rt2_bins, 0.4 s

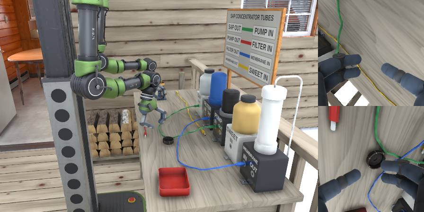R 308 -70 85, 38 -6 -92, 88 31 35, 30, tips 0 -24 129, 12 23 130, -12 23 131. L 383 322 84, 44 -35 -82, -38 76 -53, 31, tips 0 25 130, 12 -23 131, -12 -23 130. Base. Camera 186 -1171 621, 11 93 -36, 99 -13 -2

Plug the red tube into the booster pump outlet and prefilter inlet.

0 116 143 121 124 131 111 193 128 128 128 128 128 128 128 128 128 98 196 124 140 133 163 194 128 128 128 128 128 128 128 128 128 128 128 128
